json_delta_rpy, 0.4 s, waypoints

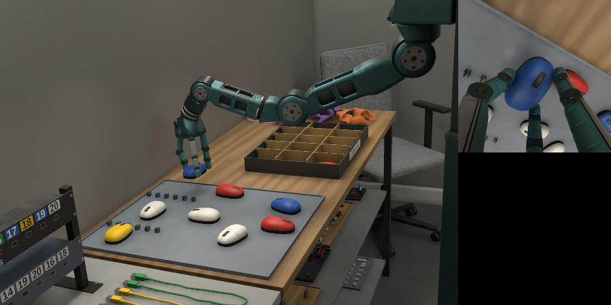R 618 305 95, -9 -3 -100, -95 -30 10, 63, tips 0 -39 161, 33 19 164, -37 21 164. Base. Camera -640 1422 701, 67 -67 -32, -72 -69 -7

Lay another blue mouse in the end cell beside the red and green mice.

{"arm": {"position": {"x": -0.5, "y": 0.0, "z": 99.7}, "grip": 0.33, "thumb": {"thumb_x": 0.0, "thumb_y": 10.4, "thumb_z": -1.4}, "index": {"index_x": -3.9, "index_y": -1.9, "index_z": 0.0}, "middle": {"middle_x": 5.2, "middle_y": -2.1, "middle_z": -0.2}}, "base": {"forward": 0.1, "left": 0.0, "turn_left": 0.0}}
